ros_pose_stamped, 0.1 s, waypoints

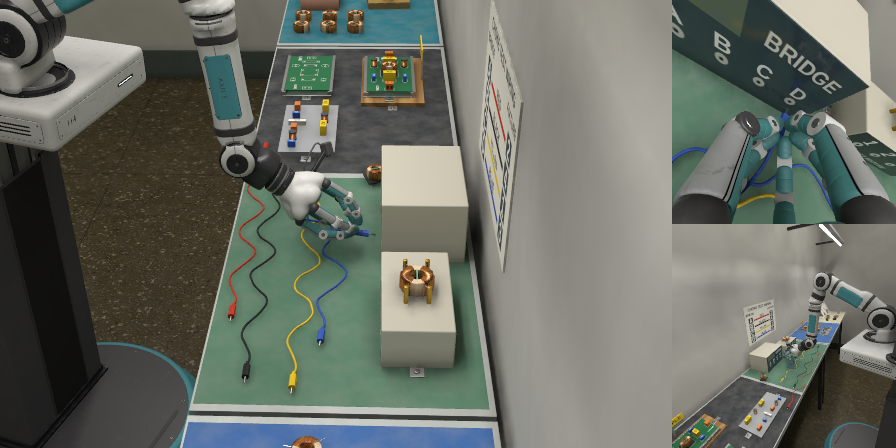R 647 107 60, 78 22 -59, 8 -96 -25, 12, tips 0 -14 147, 13 -4 147, 8 11 147, -7 11 147, -12 -5 147. Base. Camera 1148 -1272 1037, -30 78 -55, 94 35 -1
pose: {position: {x: 0.6467, y: 0.1070, z: 0.0604}, orientation: {x: -0.890, y: 0.018, z: -0.435, w: 0.133}}
gripper: {position: 0.0115}
thumb: {thumb_x: 0.0000, thumb_y: -0.0141, thumb_z: 0.1469}
index: {index_x: 0.0134, index_y: -0.0043, index_z: 0.1466}
middle: {middle_x: 0.0083, middle_y: 0.0115, middle_z: 0.1465}
ring: {ring_x: -0.0071, ring_y: 0.0108, ring_z: 0.1467}
little: {little_x: -0.0119, little_y: -0.0049, little_z: 0.1466}
base: {forward: 0.0000, left: 0.0000, turn_left: 0.000}

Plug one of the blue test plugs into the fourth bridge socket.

pose: {position: {x: 0.6505, y: 0.1085, z: 0.0609}, orientation: {x: -0.876, y: 0.012, z: -0.461, w: 0.141}}
gripper: {position: 0.0092}
thumb: {thumb_x: 0.0000, thumb_y: -0.0139, thumb_z: 0.1468}
index: {index_x: 0.0131, index_y: -0.0047, index_z: 0.1471}
middle: {middle_x: 0.0081, middle_y: 0.0117, middle_z: 0.1466}
ring: {ring_x: -0.0088, ring_y: 0.0067, ring_z: 0.1454}
little: {little_x: -0.0106, little_y: -0.0009, little_z: 0.1446}
base: {forward: 0.0000, left: -0.0001, turn_left: 0.000}
